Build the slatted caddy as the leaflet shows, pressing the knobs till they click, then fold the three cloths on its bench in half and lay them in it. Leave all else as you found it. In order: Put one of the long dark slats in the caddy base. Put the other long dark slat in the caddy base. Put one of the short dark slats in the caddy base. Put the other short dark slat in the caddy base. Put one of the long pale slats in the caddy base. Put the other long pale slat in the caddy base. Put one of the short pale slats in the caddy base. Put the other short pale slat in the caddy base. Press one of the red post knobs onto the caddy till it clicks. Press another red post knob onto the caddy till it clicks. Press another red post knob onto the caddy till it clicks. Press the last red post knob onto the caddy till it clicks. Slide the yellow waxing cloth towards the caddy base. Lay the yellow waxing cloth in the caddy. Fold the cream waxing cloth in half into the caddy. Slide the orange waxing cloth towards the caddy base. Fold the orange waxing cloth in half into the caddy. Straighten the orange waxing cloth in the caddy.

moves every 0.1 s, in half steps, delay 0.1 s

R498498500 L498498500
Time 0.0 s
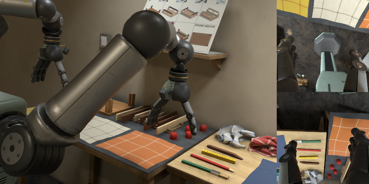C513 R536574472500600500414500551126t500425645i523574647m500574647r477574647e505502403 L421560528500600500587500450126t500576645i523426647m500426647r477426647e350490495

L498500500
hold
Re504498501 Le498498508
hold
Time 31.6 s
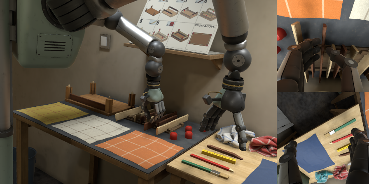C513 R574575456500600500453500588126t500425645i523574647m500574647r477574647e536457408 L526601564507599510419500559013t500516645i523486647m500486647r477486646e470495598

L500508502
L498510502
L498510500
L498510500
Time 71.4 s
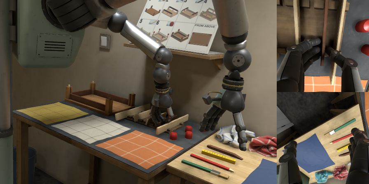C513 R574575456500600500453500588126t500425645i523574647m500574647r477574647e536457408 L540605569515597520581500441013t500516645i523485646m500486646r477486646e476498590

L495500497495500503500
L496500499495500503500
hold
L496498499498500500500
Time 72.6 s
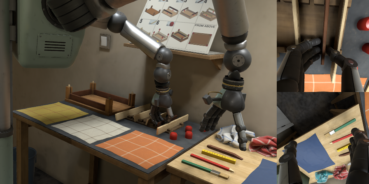C513 R574575456500600500453500588126t500425645i523574647m500574647r477574647e536457408 L539606569512598515581499441013t500516645i523485646m500486646r477486646e475498591

hold
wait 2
Lr500498501
Lt500499500r500499501
Lt500496500i500503500m500503500r500503500
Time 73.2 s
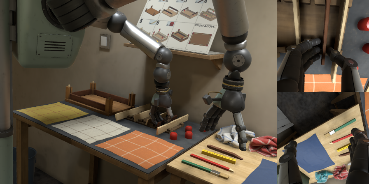C513 R574575456500600500453500588126t500425645i523574647m500574647r477574647e536457408 L539606569512598515581499441013t500516645i523485646m500486646r477486646e475498591

Lt500495500i500504500m500504500r500504500
Lt500495500r500505500
Lt500495500i500504500m500504500r500505500
Lt500500499i500499500m500504500r500505500
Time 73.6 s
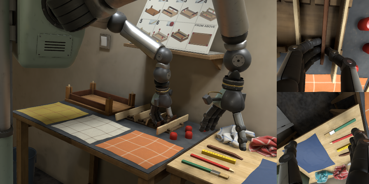C513 R574575456500600500453500588126t500425645i523574647m500574647r477574647e536457408 L539606569512598515581499441006t500513645i523488646m500489646r477490646e475498591

Lt500498499i500501500m500501500r500501500
Lt500490495i500504498m500503498r500504498
Lt500482491i500509496m500507496r500507496
Lt500478489i500511496m500510496r500510496
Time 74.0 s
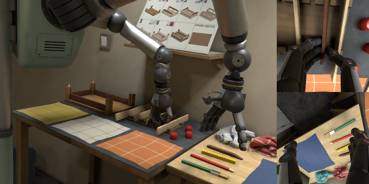C513 R574575456500600500453500588126t500425645i523574647m500574647r477574647e536457408 L539606569512598515581499441005t500513645i523488647m500490647r477491647e475498591

Lt500480490m500510496r500510496
Li500510496r500510496
hold
hold
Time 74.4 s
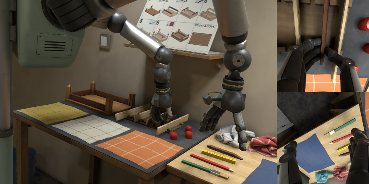C513 R574575456500600500453500588126t500425645i523574647m500574647r477574647e536457408 L539606569512598515581499441002t500510644i523489646m500490646r477491646e475498591

hold
L496484501
L493468503
L487450501
L480442498
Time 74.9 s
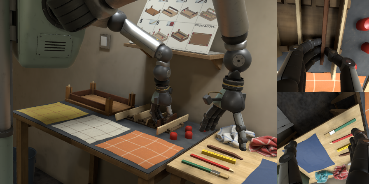C513 R574575456500600500453500588126t500425645i523574647m500574647r477574647e536457408 L538602569512598515581499441002t500510644i523489646m500490646r477491646e474494593

L477446501
L474460506502500502500
L467468511503500505500
L461472518503500505500
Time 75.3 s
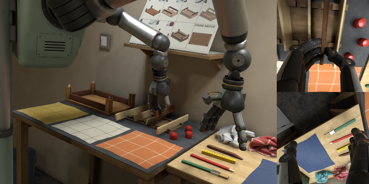C513 R574575456500600500453500588126t500425645i523574647m500574647r477574647e536457408 L533591570512598516581500441002t500510644i523489646m500490646r477491646e471488598

L453476524
L448476529503500503500e473470527
L441478532503500505500e474462523
L441480534503500505500e470470526
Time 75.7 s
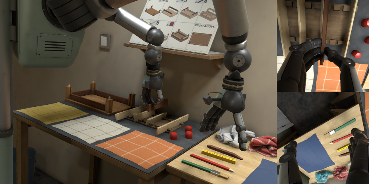C513 R574575456500600500453500588126t500425645i523574647m500574647r477574647e536457408 L524587574510598518581503441002t500510644i523489646m500490646r477491646e466484603

L438484537503500505500e462478530
L438486539
L442486538503500503500
L444488539503500505500
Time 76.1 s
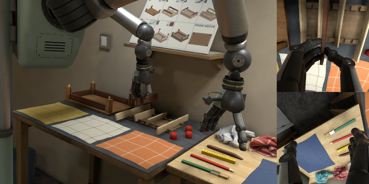C513 R574575456500600500453500588126t500425645i523574647m500574647r477574647e536457408 L512583582507598520580506441002t500510644i523489646m500490646r477491646e457478610

L446490539503500505500
L448490537503500505500
L452490538503500505500
L454492541503500503500
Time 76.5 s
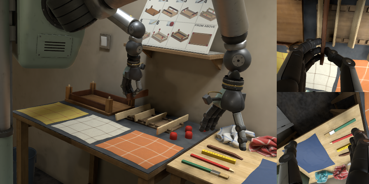C513 R574575456500600500453500588126t500425645i523574647m500574647r477574647e536457408 L499581592503597523580511441002t500510644i523489646m500490646r477491646e445476617

L455492543503500503500
L455492543503500505500t500482491r500511495
L457494544503500505500
L458498542503500505500
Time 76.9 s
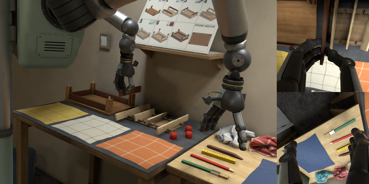C513 R573574456500600500453500588126t500425645i523574647m500574647r477574647e536457408 L490579600501597524580514441002t500510644i523489646m500490646r477491646e437476621

L461504538e462498514
L466508533502500500500
L474508525
L480508518
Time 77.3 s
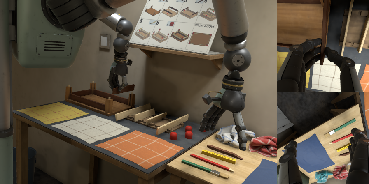C513 R573574456500600500453500588126t500425645i523574647m500574647r477574647e536457408 L482580610499597526579517441002t500510644i523489646m500490646r477491646e427476625

L490504510
hold
hold
L498498498
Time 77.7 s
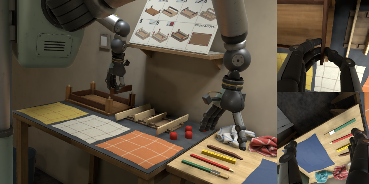C513 R573574457500600500453500588126t500425645i523574647m500574647r477574647e536457408 L480581612499596526579517441002t500510644i523489646m500490646r477491646e425477625

hold
hold
hold
L498498498
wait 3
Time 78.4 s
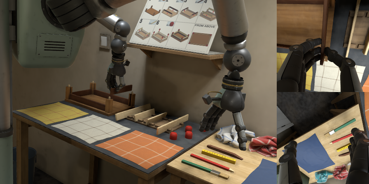C513 R574574456500600500453500588126t500425645i523574647m500574647r477574647e536457408 L480581612499596526579517441002t500510644i523489646m500490646r477491646e425477625

L498502500
L498504500498500498500
L498506500
L498508500
L498508500498502498500
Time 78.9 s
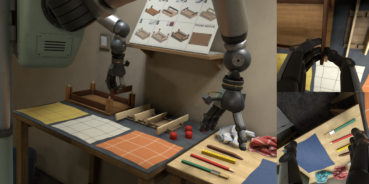C513 R573574456500600500453500588126t500425645i523574647m500574647r477574647e536457408 L480583612500597526580515441002t500510644i523489646m500490646r477491646e425478625

L498508500i500511495m500511495
L496508499
L498506500
L500506500
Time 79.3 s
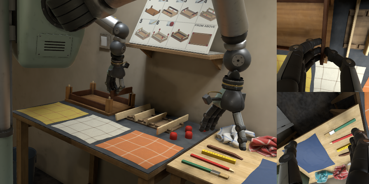C513 R573574456500600500453500588126t500425645i523574647m500574647r477574647e536457408 L480585612501597525579514441002t500510644i523490646m500490646r477491646e424479626

L498508498
L498508498
L498506500
L498506500
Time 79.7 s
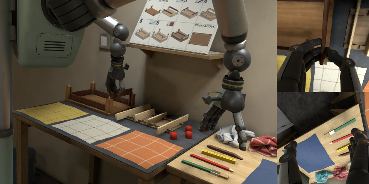C513 R574574456500600500453500588126t500425645i523574647m500574647r477574647e536457408 L480587612501597525579514441002t500510644i523490646m500490646r477491646e425480626

L498506500
L498508500
L498510500
L498510500
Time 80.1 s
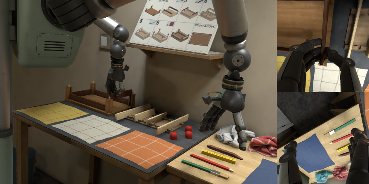C513 R573574456500600500453500588126t500425645i523574647m500574647r477574647e536457408 L480588612501597525579514441002t500510644i523490646m500490646r477491646e425481626

L498508500
L496508499
L498510500
L498510500
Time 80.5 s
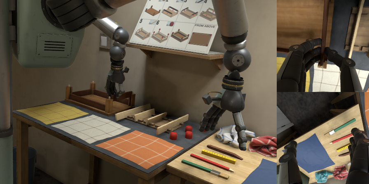C513 R574574456500600500453500588126t500425645i523574647m500574647r477574647e536457408 L480591612501597525579514441002t500510644i523490646m500490646r477491646e426482626

L498510500
L498510498
L498510498
L498508500t500483492
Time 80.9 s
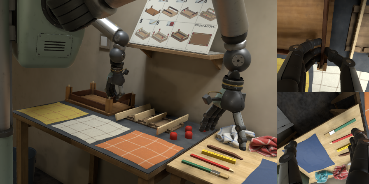C513 R573574456500600500453500588126t500425645i523574647m500574647r477574647e536457408 L480593612501597525579514441002t500510644i523490646m500490646r477491646e426484625

L498508500
L498510500
L498510500
L498510500
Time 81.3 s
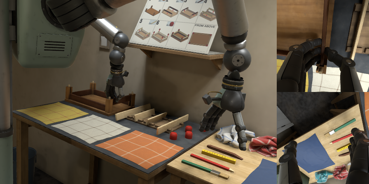C513 R573574456500600500453500588126t500425645i523574647m500574647r477574647e536457408 L480596612501597525579514441002t500511644i523490646m500490646r477491646e427485625

L498510500
L498510500
L498508500
L498508498
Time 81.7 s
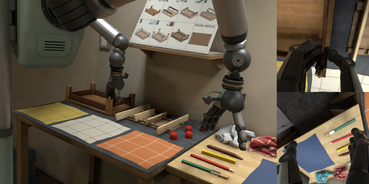C513 R573574456500600500453500588126t500425645i523574647m500574647r477574647e536457408 L480599612501597525579514441002t500511644i523490646m500490646r477491646e428486625

L498510498
L498510500
L498510500e498520502
L498510500
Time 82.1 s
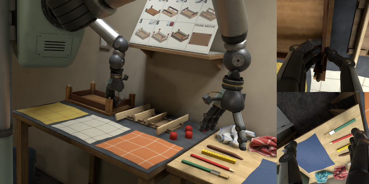C513 R573574456500600500453500588126t500425645i523574647m500574647r477574647e536457408 L480601612501597525579514441002t500511644i523490646m500490646r477491646e428488625

L498510500
L498508500
L498510500
L498506500
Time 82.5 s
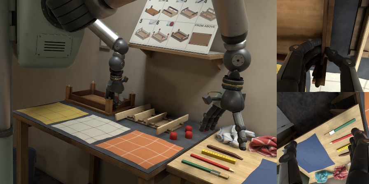C513 R573574456500600500453500588126t500425645i523574647m500574647r477574647e536457408 L480604612501597525579514441002t500511644i523490646m500490646r477491646e428491625

L498502500
L498500500
hold
hold
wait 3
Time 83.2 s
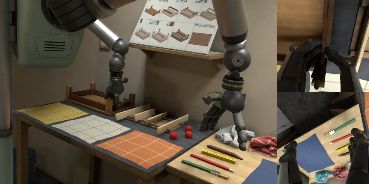C513 R573574456500600500453500588126t500425645i523574647m500574647r477574647e536457408 L480604612501597525579514441005t500512645i523488646m500489646r477490646e428491625

Lt500490496i500506498m500506498r500506498
Lt500499500i500501500m500501500r500501500
Lt500501500i500499500m500499500r500499500
hold
L498500500t500501499i500499499m500499499r500499499
Li500499500m500499500r500499500
Lt500504500i500495500m500495500r500495500
Lt500506500r500494500
Lr500495500
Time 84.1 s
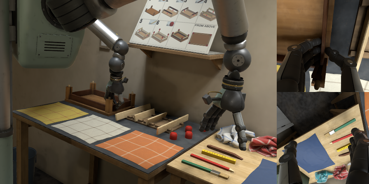C513 R574574456500600500453500588126t500425645i523574647m500574647r477574647e536457408 L480604612501597525579514441012t500515645i523485646m500486646r477486646e428491625

Lt500503500
Lm500499501
Li500500501
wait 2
L498488500
L500476500
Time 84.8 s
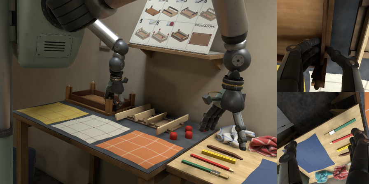C513 R574574456500600500453500588126t500425645i523574647m500574647r477574647e536457408 L480604612501597525579514441017t500518645i523483647m500483647r477484646e428491625

L502466498498500498500
L506462493497500497500
L511464486495500495500
L519468480492500492500
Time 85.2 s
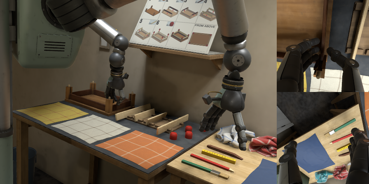C513 R573574456500600500453500588126t500425645i523574647m500574647r477574647e536457408 L481597611503597523579512440017t500518645i523483647m500484647r477484646e425487626

L524476475490498490500
L525486471491498488500r500500501
L524498468489500487500
L522504466487500487500
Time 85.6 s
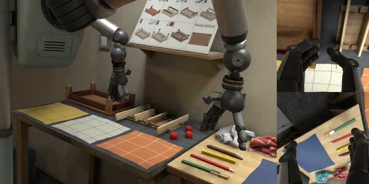C513 R574574456500600500453500588126t500425645i523574647m500574647r477574647e536457408 L487593605511598516580501440017t500518645i523483647m500484647r477482647e423487626

L516510467487500485500
L515514469487500485500
L514516476489500487500
L510522484492500490500
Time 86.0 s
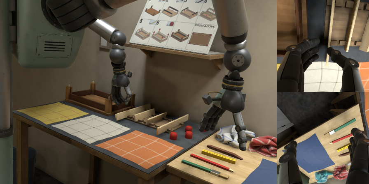C513 R573574456500600500453500588126t500425645i523574647m500574647r477574647e536457408 L492595598521598507580487441017t500518645i523483647m500484647r477483647e420490627

L507522489495498495500
L503518495497500497500
hold
L496502499498500498500
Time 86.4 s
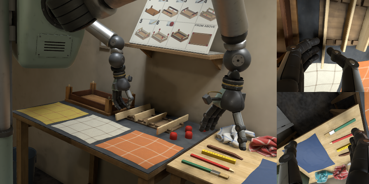C513 R574574457500600500453500588126t500425645i523574647m500574647r477574647e536457408 L494599596524597503579482442017t500518645i523483647m500484647r477483647e420493627

hold
hold
hold
L500502498
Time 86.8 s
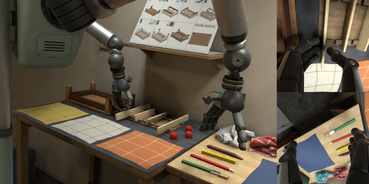C513 R573574456500600500453500588126t500425645i523574647m500574647r477574647e536457408 L493600596525597503579481442017t500518645i523483647m500484647r477483647e419493627

L502508498
L502510498
L500510498e513502497
L501510496e513500499
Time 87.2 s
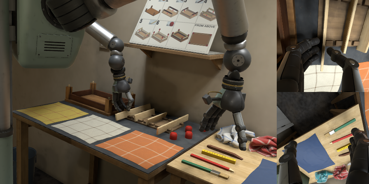C513 R574575456500600500453500588126t500425645i523574647m500574647r477574647e536457408 L494602596525597503579481442017t500518645i523483647m500484647r477483647e420494627

L503508497
L500508498
L500510498
L500510498
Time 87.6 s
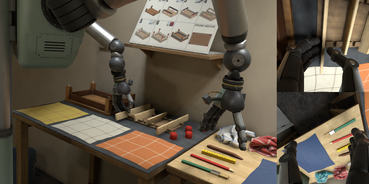C513 R574574456500600500453500588126t500425645i523574647m500574647r477574647e536457408 L495604595525597503579481442017t500518645i523483647m500484647r477483647e421494627

L500508498
L500508498
L498506498
hold
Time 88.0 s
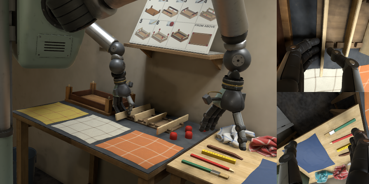C513 R573574456500600500453500588126t500425645i523574647m500574647r477574647e536457408 L495606595525597503579481442017t500518645i523483647m500484647r477483647e423496626

Lm500499500
hold
Li500502499m500501500r500502499
Lt500496500i500505499m500504500r500506499
Li500506500r500506500
Lt500496500m500504500
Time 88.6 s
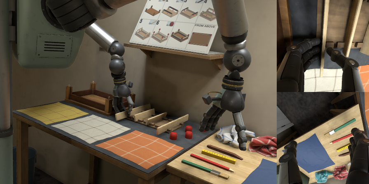C513 R573575456500600500453500588126t500425645i523574647m500574647r477574647e536457408 L495606595525597503579481442012t500516645i523487646m500487646r477487646e423496626

Lt500496500i500504500m500504500r500505500
Lt500496500i500505500m500504500r500505500
Lt500496501i500505500m500504501r500506500
Lt500501500i500501500m500504500r500501500
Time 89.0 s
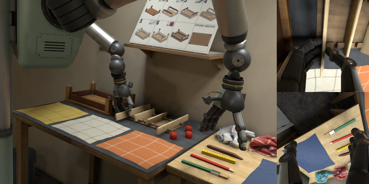C513 R573574456500600500453500588126t500425645i523574647m500574647r477574647e536457408 L495606595525597503579481442005t500514645i523491647m500491647r477491647e423496626

Lt500496499i500502499m500501500r500502499
Lt500486493i500507496m500505497r500507496
Lt500477488i500512495m500509495r500512495
Lt500474486i500514494m500512494r500514494
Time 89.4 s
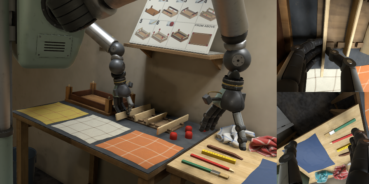C513 R574574456500600500453500588126t500425645i523574647m500574647r477574647e536457408 L495606595525597503579481442003t500513645i523492647m500492646r477492647e423496626

hold
Li500514494r500514494
hold
hold
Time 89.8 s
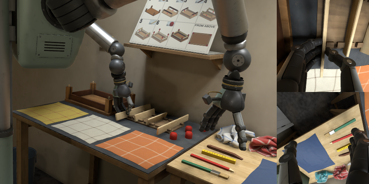C513 R573574456500600500453500588126t500425645i523574647m500574647r477574647e536457408 L495606595525597503579481442002t500512644i523492647m500492646r477493647e423496626

hold
hold
hold
hold
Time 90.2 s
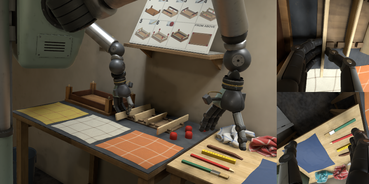C513 R574574456500600500453500588126t500425645i523574647m500574647r477574647e536457408 L495606595525597503579481442002t500512644i523492647m500492646r477493647e423496626

hold
hold
hold
hold
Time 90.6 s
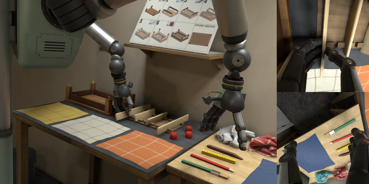C513 R574574456500600500453500588126t500425645i523574647m500574647r477574647e536457408 L495606595525597503579481442002t500512644i523492647m500492646r477493647e423496626

hold
hold
hold
hold
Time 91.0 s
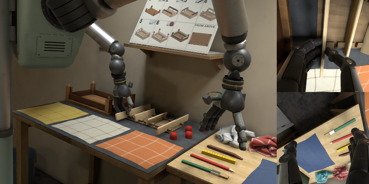C513 R573574456500600500453500588126t500425645i523574647m500574647r477574647e536457408 L495606595525597503579481442002t500512644i523492647m500492646r477493647e423496626

hold
hold
hold
hold
hold
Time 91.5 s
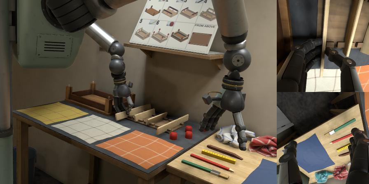C513 R573574456500600500453500588126t500425645i523574647m500574647r477574647e536457408 L495606595525597503579481442002t500512644i523492647m500492646r477493647e423496626

hold
hold
hold
hold
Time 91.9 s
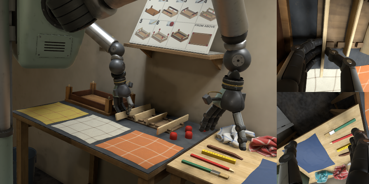C513 R573574456500600500453500588126t500425645i523574647m500574647r477574647e536457408 L495606595525597503579481442002t500512644i523492647m500492646r477493647e423496626

hold
hold
hold
hold
